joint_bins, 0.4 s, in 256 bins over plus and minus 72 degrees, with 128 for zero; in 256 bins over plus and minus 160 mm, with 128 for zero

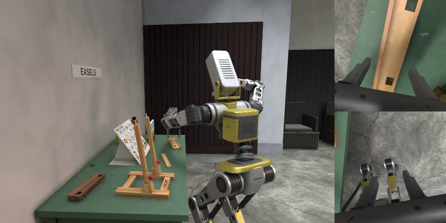R joints 128 49 -92 120 125 -100 74, 310 -168 985, 0 0 -100, 0 -100 0, 50. L joints 72 6 -61 50 59 -98 19, 574 73 743, 0 0 -100, 32 95 -1, 78. Torso joints 248. Base. Camera -949 879 1198, 89 -44 -14, -44 -90 -1

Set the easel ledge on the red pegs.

128 128 128 128 128 128 128 117 124 127 127 124 126 133 126 182 128 128 128 128
